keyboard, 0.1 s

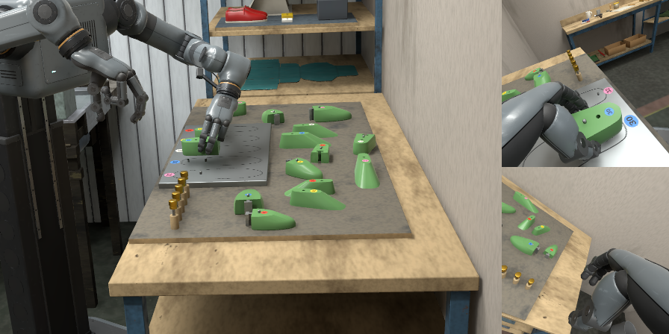R -267 345 1353, 0 100 0, 98 -1 -20, 55, tips 17 10 124, 27 82 125, 6 82 124, -13 41 66. L -142 559 1834, -34 94 1, 3 0 100, 47, tips 17 -15 123, 26 -77 125, 6 -79 124, -13 -42 57. Base. Camera 634, -1 32 95, 100 4 0

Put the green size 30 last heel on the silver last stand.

R> x1 L> x15
